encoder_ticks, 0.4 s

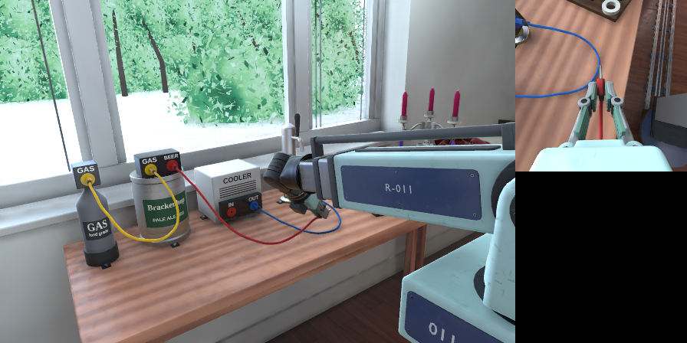R joints 89 80 29 36 -47 -72 87, -95 -563 877, -69 -21 -69, -29 96 0, 13. Torso joints 639. Base. Camera 502 115 1269, -49 -82 -29, -85 52 -5
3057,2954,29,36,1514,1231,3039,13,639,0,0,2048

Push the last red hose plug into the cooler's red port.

3027,2965,18,25,1542,1375,2877,0,639,0,0,2048
